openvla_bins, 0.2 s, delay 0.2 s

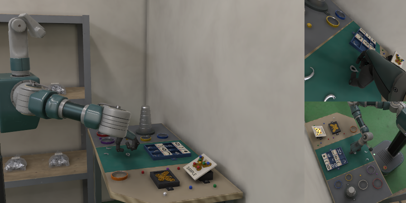R -117 237 1514, -1 98 22, 95 -6 31, 18, tips 17 24 107, 17 70 108, 6 44 74, -10 40 66, -21 39 60. Base. Camera 573, 1 -98 -22

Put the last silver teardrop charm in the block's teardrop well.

130 135 130 128 130 128 48 128 128 128 128 128 128 128 128 128 128 128 128 128 128 128 128 128 128
